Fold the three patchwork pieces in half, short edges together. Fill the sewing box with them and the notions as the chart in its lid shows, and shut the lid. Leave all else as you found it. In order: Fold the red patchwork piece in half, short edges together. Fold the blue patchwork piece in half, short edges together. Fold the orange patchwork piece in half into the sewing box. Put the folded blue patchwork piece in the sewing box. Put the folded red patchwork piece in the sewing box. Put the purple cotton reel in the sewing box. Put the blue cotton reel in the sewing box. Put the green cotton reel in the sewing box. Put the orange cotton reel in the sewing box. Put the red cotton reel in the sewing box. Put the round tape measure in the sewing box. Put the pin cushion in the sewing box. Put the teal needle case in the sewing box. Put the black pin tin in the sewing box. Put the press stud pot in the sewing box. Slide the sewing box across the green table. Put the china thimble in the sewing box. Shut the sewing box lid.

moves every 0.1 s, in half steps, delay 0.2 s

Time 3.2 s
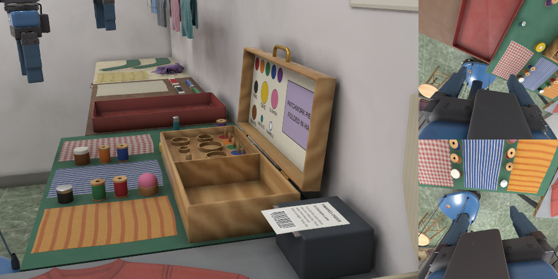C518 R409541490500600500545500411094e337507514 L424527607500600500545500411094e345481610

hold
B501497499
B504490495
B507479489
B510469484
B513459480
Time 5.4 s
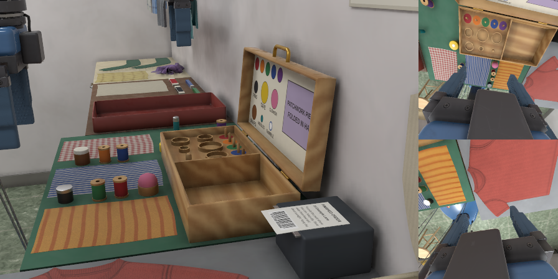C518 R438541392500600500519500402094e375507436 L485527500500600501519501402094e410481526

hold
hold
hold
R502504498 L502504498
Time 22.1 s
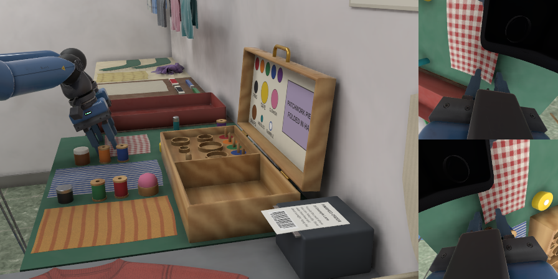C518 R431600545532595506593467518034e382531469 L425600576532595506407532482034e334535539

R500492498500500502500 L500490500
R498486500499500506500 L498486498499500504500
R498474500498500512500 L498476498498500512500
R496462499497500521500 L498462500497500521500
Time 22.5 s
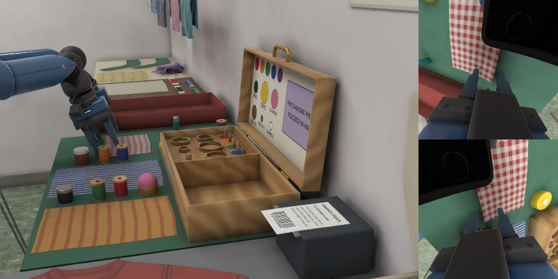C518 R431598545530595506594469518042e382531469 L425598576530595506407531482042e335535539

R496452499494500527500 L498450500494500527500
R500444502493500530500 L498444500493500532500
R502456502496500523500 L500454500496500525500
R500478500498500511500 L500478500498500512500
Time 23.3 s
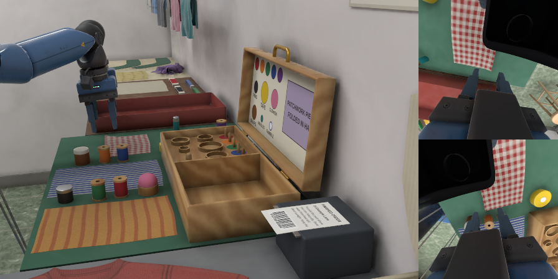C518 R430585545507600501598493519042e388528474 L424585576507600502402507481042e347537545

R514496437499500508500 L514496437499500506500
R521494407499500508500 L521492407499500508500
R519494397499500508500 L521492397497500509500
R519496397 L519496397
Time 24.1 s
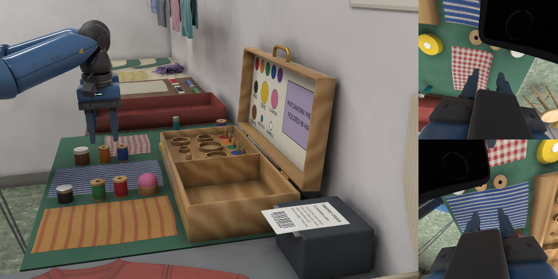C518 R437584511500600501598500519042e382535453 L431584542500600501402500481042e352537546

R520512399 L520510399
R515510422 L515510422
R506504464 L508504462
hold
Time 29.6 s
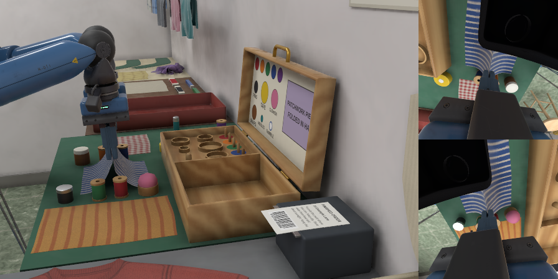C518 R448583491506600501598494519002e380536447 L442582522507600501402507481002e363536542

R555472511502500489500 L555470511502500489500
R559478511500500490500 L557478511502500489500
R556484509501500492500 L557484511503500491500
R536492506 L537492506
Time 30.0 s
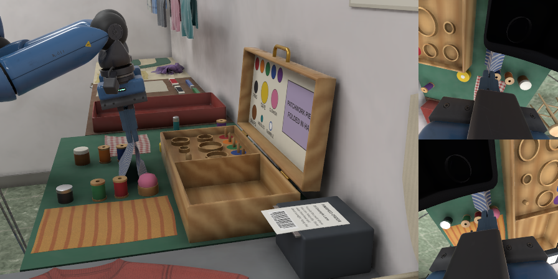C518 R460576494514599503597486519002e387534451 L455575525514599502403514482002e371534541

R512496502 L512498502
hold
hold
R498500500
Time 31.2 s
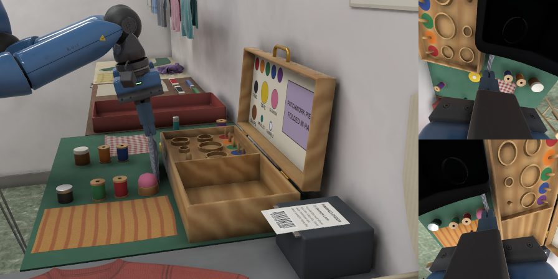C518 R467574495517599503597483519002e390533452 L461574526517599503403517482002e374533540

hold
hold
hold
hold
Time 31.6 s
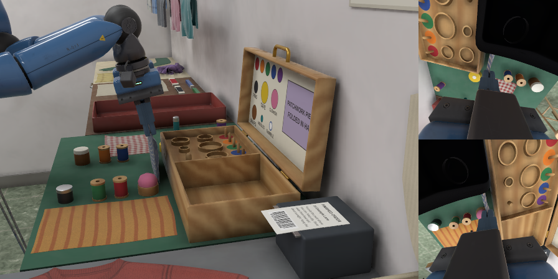C518 R467574495517599503597483519002e390533452 L461574526517599503403517482002e374533540

hold
hold
R491508497501500496500 L492508499501500496500
R481518495501500494500 L481516497501500494500
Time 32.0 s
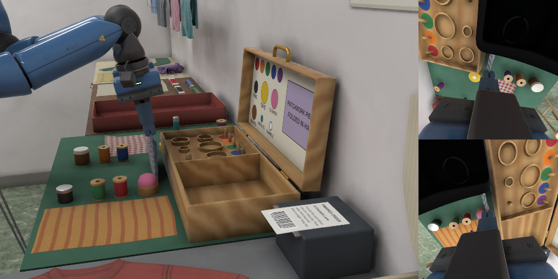C518 R467574495517599503597483519002e390533452 L461574526517599503403517482002e374533540

R475524494501500494500 L475522496501500494500
R473526494501500494500 L473526496501500494500
R473532494501500494500 L471532497501500494500
R471536495501502494500 L471538495501500494500
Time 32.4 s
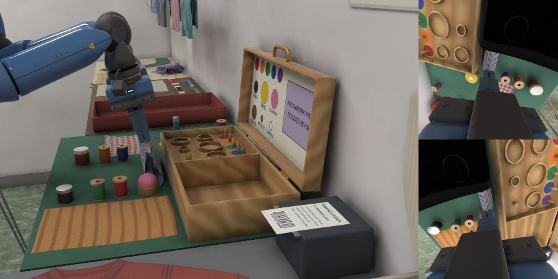C518 R462579494521598504596479519002e383535449 L456579525521598504404521482002e367535541

R468538493501502494500 L471540495501500494500
R468540493501500494500 L469540495501500494500
R468540493501498494500 L466540493503500493500
R466540493501500492500 L464540494503500493500
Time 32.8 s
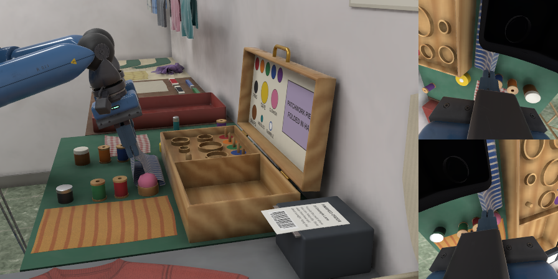C518 R455588493526597505595474518002e375537444 L449588524526597504405526482002e358536543

R466538493501500494500 L467536495501500494500
R468534493501500496500 L469532495499500494500
R470528493501500496500 L471528495499500496500
R473524494 L471524495501500496500
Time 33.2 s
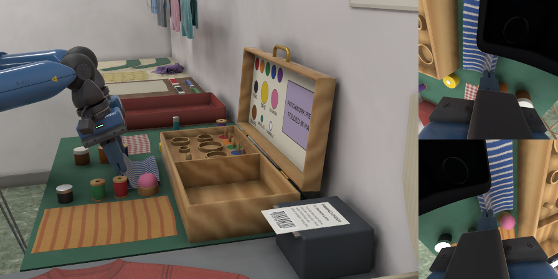C518 R448596491530595506594470518002e368537439 L442596522530595505407531482002e349537546

R475518494500500498500 L473520496
R477514494500500498500 L477514496
R485508496 L486508498
hold
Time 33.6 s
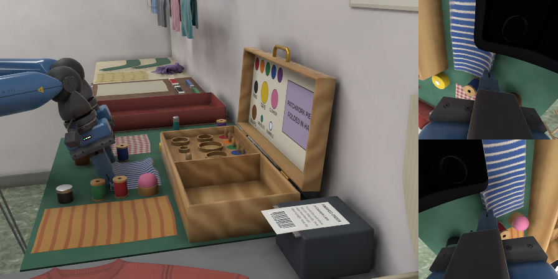C518 R443600490532595506593468518002e364536435 L436600521532595506407533482002e344537548

hold
hold
hold
R502500500500500500518 L500500500500500500518
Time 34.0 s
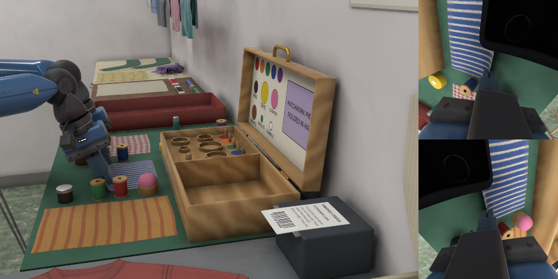C518 R442600490532595506593468518002e363536434 L436600521532595506407532482002e343537548

hold
hold
hold
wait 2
R498498500500500500515 L500498500500500500515
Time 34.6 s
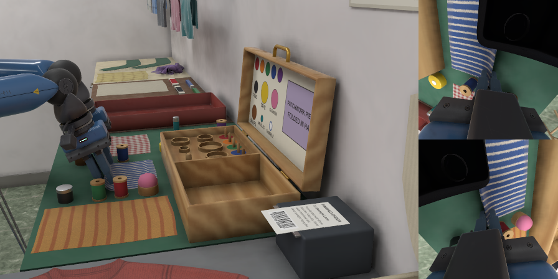C518 R442601490532595506593468518020e363536434 L436601521532595506407532482020e343537548

R498496500 L498496500
R498494500500500500508 L500494500500500500508
R500494500 L500494498
R500488500499500504500 L500488498500500502500
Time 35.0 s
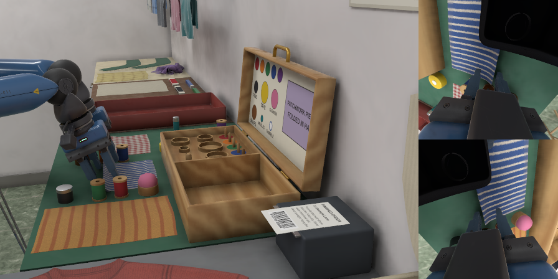C518 R442600490532595506593468518041e363536434 L435600521532595506407532482041e343537548

R498478500498500511500 L498478498497500509500
R496466501497500517500 L498464500495500519500
R496452499494500525500 L496452501496500527500
R501446494495500529500 L499448494495500529500
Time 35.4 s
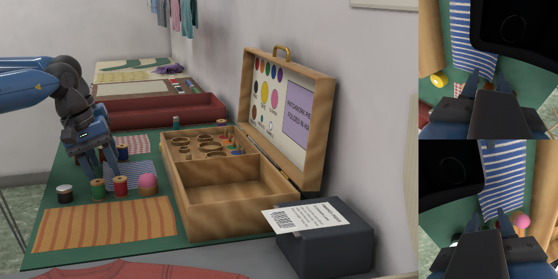C518 R441596490527596505594473518042e365537436 L435596521527596505406528482042e346537547

R505452483495500529500 L505452483495498529500
R512464460496500525500 L512462460496500525500
R516480428497500517500 L517478430499500516500
R519490410497500509500 L517490410499500508500
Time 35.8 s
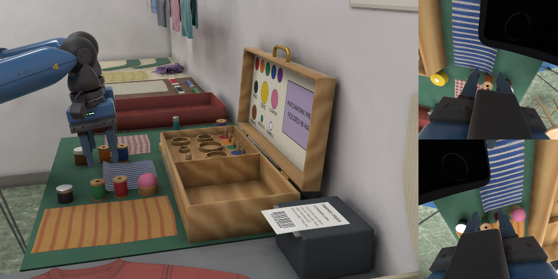C518 R442586487507600501598493519042e373537442 L436586518507600501402507481042e358536543

R518494404499500504500 L518496404499500504500
R516498404 L518498404
R518502404 L518498404
R520504403 L519502406
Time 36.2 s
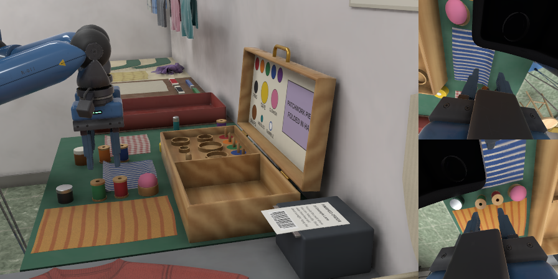C518 R446584468500600501598500519042e371537440 L440584499501600500402501481042e370534534

R518506404 L519506406
R518510404 L519510406
R518514404 L517512406
R514512427 L512510427
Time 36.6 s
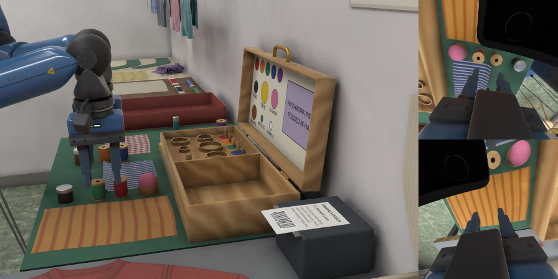C518 R450585447500600501598500519042e371537440 L444585478500600500402500481042e380528523

R506506464 L507504466
hold
L499498504498500500500
hold
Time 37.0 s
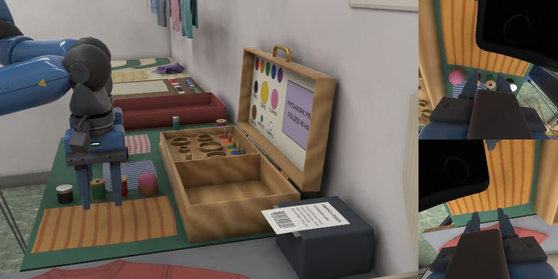C518 R452587434500600501598500519042e373537440 L446587465500600500402500481042e384525517

hold
R502536500 L502536500
R502568500 L502568500
R500568502 L500568500
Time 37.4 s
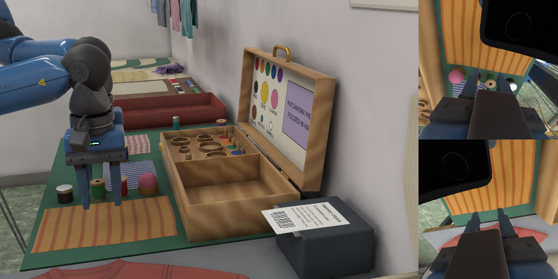C518 R452587435500600500598500519042e373537440 L446587466500600499402500481042e385524517

R500552502 L500552500500500500500
R498534502 L498534500
R498518500 L498518500
R498508500 L500508500
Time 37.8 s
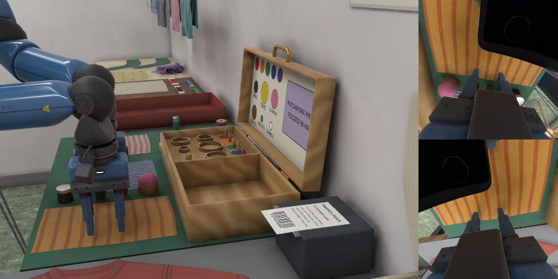C518 R453601435500600500598500519042e373537440 L446601466500600500402500481042e387523515

R500504500 L500504500
L500504500
hold
R500504500500500500495 L500504500500500500495
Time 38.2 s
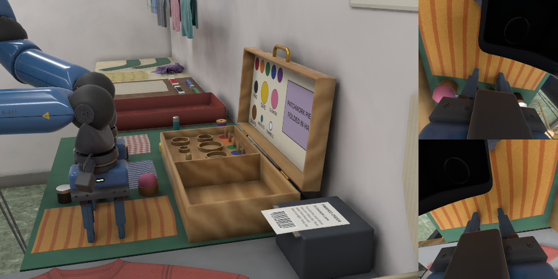C518 R452603435500600500598500519042e373537440 L446603466500600500402500481042e387523515

hold
hold
hold
hold
hold
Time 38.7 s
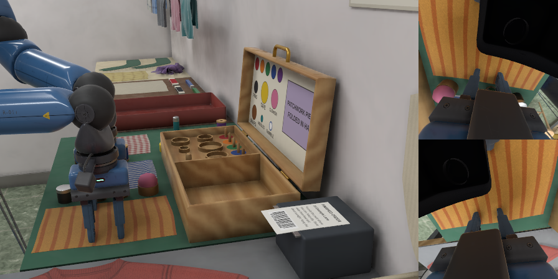C518 R452603435500600500598500519038e373537440 L446603466500600500402500481038e387523515

R500504500500500500494 L500504500500500500494
hold
R502504500500500500494 L500504502500500500494
hold
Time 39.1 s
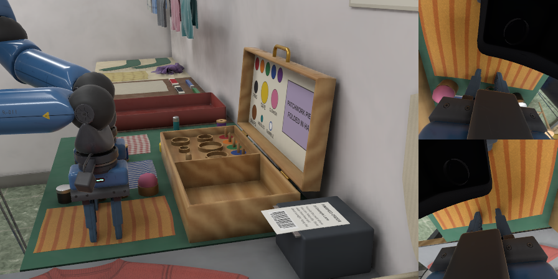C518 R452603435500600500598500519032e373537440 L446603465500600500402500481032e387523515

hold
R500504500500500500494 L500504502500500500494
hold
hold
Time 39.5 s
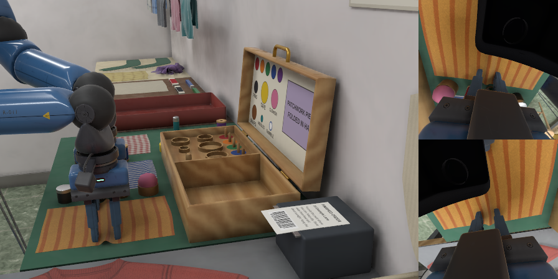C518 R452603435500600500598500519022e373537440 L446603466500600500402500481022e387523515

R500504500500500500494 L500504500500500500495
hold
R500504500500500500495 L502504502500500500494
hold
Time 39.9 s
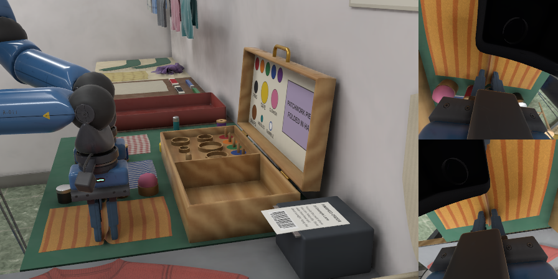C518 R452603435500600500598500519017e373537440 L446603466500600499402500481018e387523515

hold
R500504500500500500495 L500504500502500500496
hold
hold
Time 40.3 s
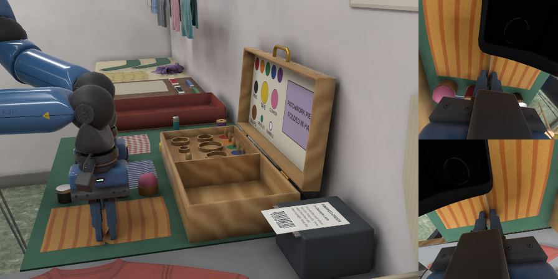C518 R452603435500600500598500519006e373537440 L446603466500600500402500481007e387523515

R500504500500500500495 L500504500500500500495
hold
hold
hold
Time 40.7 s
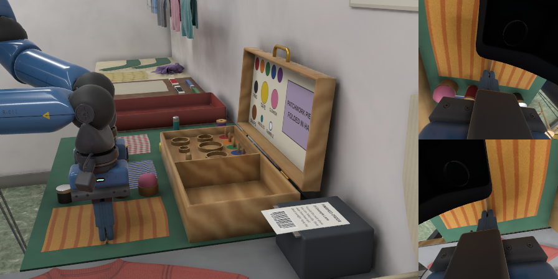C518 R452603435500600500598500519002e373537440 L446603465500600500402500481002e387523515

R500478500 L500480502
R502454500 L502454502
R506440501 L506438501
R512436502501500496500 L511436502501500496500
R525432504502500488500 L523434506502500488500
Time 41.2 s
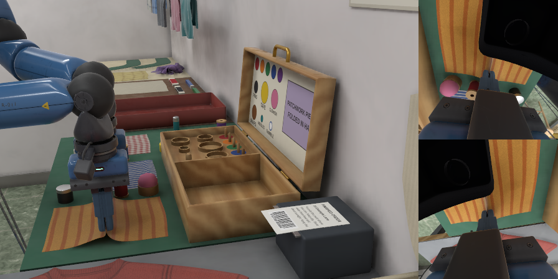C518 R453594435501600500598499519002e373537440 L447594466501600500402501481002e385524516

R537432506505500481500 L537432506505500481500
R546432507504500477500 L546432507506500477500
R550432506504500477500 L550430508506500475500
R556428507506500475500 L556430509504500475500
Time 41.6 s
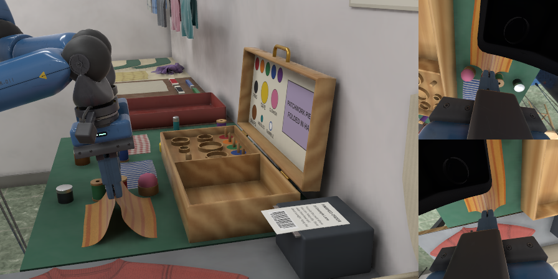C518 R460579436514599502597486519002e374537440 L454579467514599503403514481002e385524516

R560426508506500473500 L560428508506500475500
R564426510506500473500 L564426510506500473500
R564430508504500473500 L564430508506500473500
R541456503503500483500 L541456505503500483500
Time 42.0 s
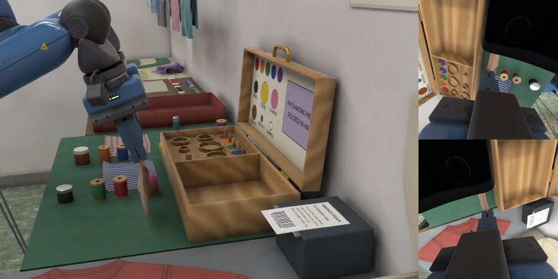C518 R474563438533594507593467518002e380536439 L467563469533594506407533482002e387523515

hold
L500498500
R498500500
hold
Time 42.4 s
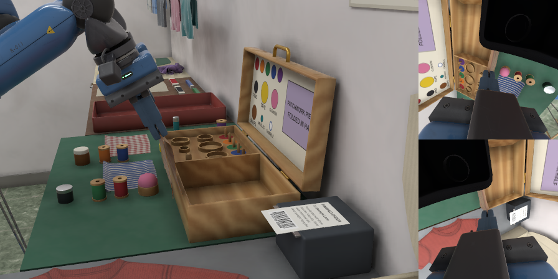C518 R479558438540592508590460518002e382536439 L473558469540592507410540483002e389521514

R500500500
hold
hold
hold
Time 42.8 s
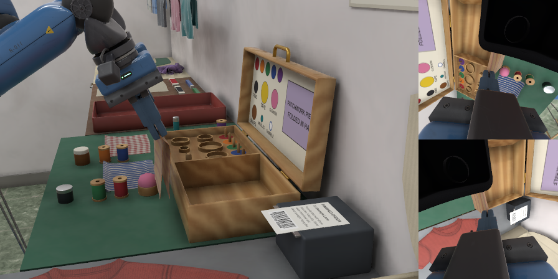C518 R479558439539592508590460517002e382536439 L473558469540592507410540483002e389521514

hold
hold
hold
hold
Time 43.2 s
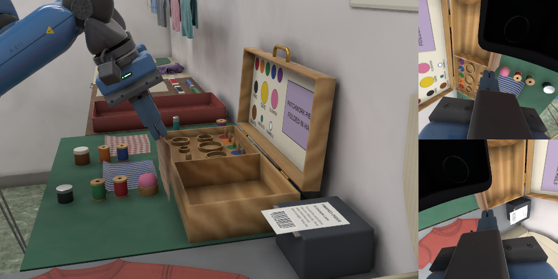C518 R479558439539592508590460518002e383536439 L473558469539592507410540483002e389521514

hold
hold
hold
hold
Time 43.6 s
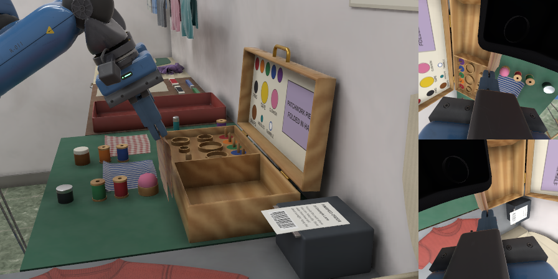C518 R479558439539592508590460518002e383536439 L473558469539592507410540483002e389521514

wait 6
R500498500 L500498500
Re504512499 Le502512498
Re508522501 Le504520497
R500498500e512528500 Le503526495
Re516530499 Le505526495
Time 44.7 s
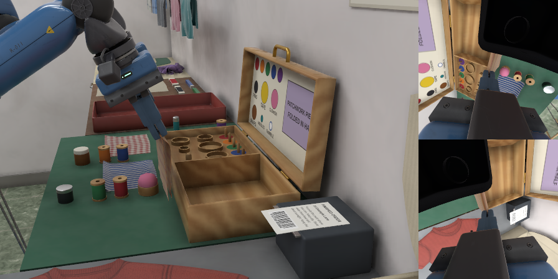C518 R479558439540591508590460517002e383538439 L473558469540592507410540483002e389524514

Re518532499 Le507530493
Re520534499 Le507530493
Re520534499 Le507532493
Re520534499 Le509530492
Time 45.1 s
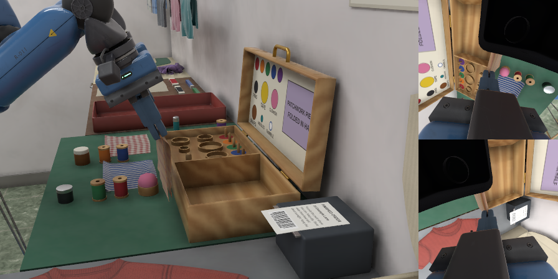C518 R479557439540591508590460517002e387545439 L473558469540592507410540483002e391530513

Re520532499 Le509528492
R500500500e518528499 Le507524493
Re514522500 L500500500e505520495
R500500500e510516500 L500500500e503514495
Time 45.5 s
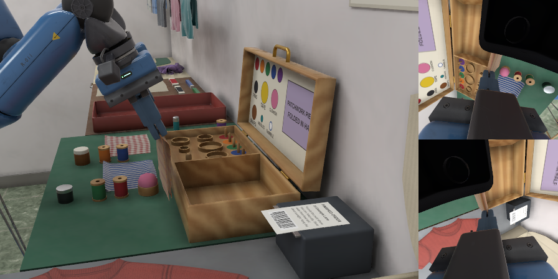C518 R479557439540591508590460518002e392552438 L473558469540592507410540483002e392536511

Re506510499 Le502510498
hold
R500500500
hold
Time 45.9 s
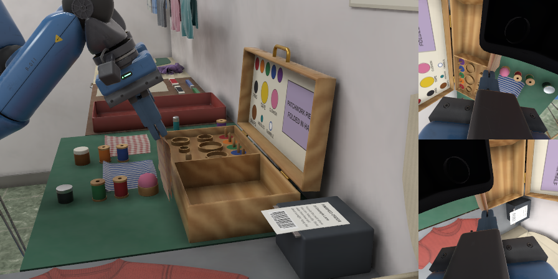C518 R479558438540591508590460517002e394554438 L473557469540592507410540483002e393538510

hold
hold
hold
R539498506501500492500 L540498508503500491500
R579494513502500486500 L579494513504500485500
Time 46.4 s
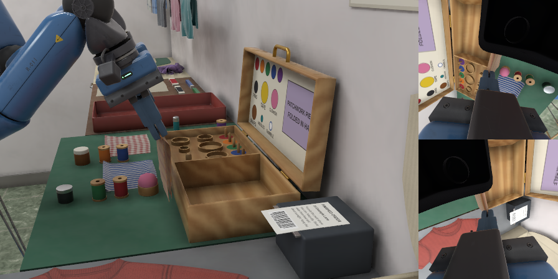C518 R479558438539592508590460518002e394554438 L473558469539592507410540483002e393538510

R592496515502500488500 L592494515502500488500
R587498514502502489500 L587498514500500490500
R577500513502502489500 L577500513500500490500
R569504513501500492500 L569504513500500490500
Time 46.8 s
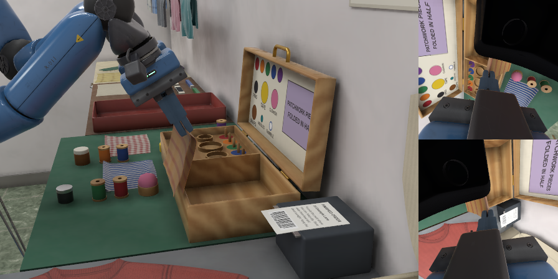C518 R495557441546588509587453517002e404551439 L488557472546588509413547484002e401532510

R565512512501500492500 L565512513501500492500
R563522512501500494500 L563522512501500494500
R559534511501500496500 L561532512
R556540509501500496500 L557540511499500496500
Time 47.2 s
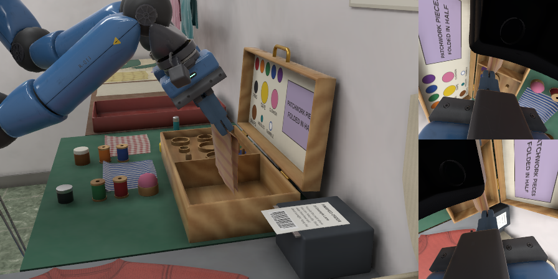C518 R510559444551585510584448516002e411548439 L504559475551585510416552484002e408526510

R548548510 L550546510499500496500
R542548507499500496500 L542546509
R523530504 L525528506
L508508501500500498500
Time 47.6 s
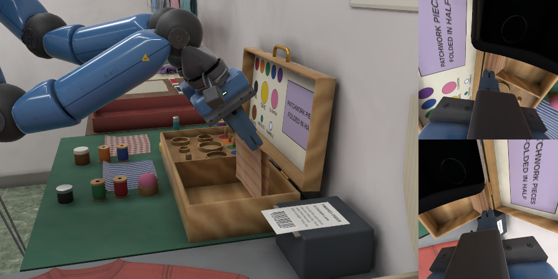C518 R522569446552585510583447516002e415545440 L515569477553584510417554484002e415518510

hold
hold
R500500500
hold
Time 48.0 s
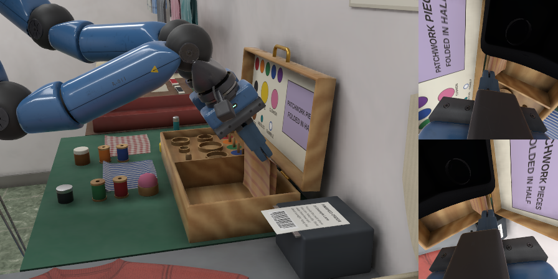C518 R523571446554584510582446516002e416545440 L518571477554584510418555484002e416517509

hold
hold
hold
hold
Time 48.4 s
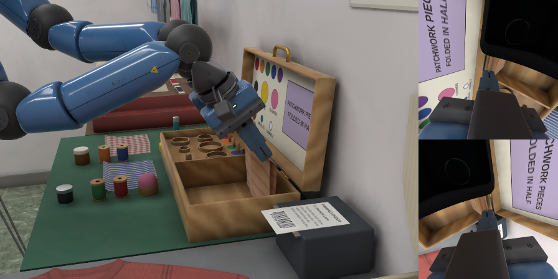C518 R524571446553584510582446516002e416545440 L518571477554584510418555484002e416517509

hold
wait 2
R511508502 L509508503
R517518503 L517518503
R509524503 L511522502
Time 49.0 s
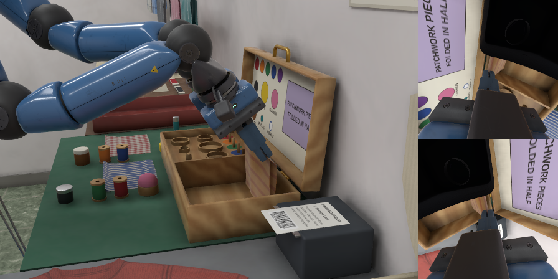C518 R524571446554584510582446516002e416545440 L518571477554584510418555484002e417516509

R496526499500500502500 L494526499498500502500
R481526497499500506500 L481528497499500506500
R473526494499500506500 L475528496499500508500
R471530495497500509500 L471528495499500508500
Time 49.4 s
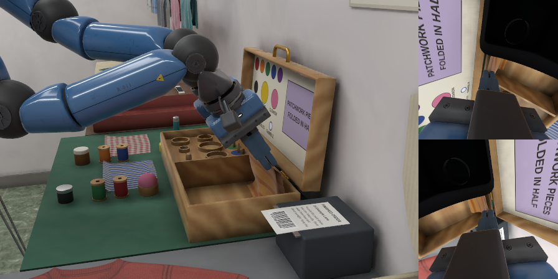C518 R525577447552585510583447516002e416545440 L519577478552585510417553484002e418513509

R471532495498500511500 L468530493498500511500
R468534493498500511500 L469532495498500511500
R468534493498500511500 L469534495498500511500
R466534493498500512500 L466536493498500511500
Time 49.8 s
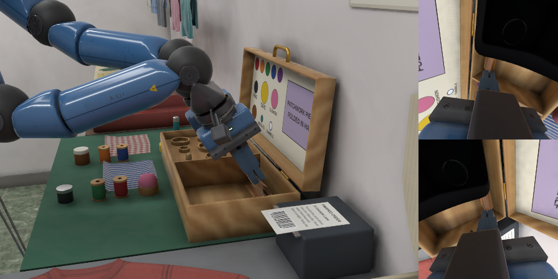C518 R518584446546588509587453517002e412547440 L512584476546588509413547483002e416516509

R464536494498500512500 L464536494498500512500
R464534494498500511500 L464534494498500512500
R466530493498500511500 L467530495498500511500
R466526493498500511500 L467526495498500511500
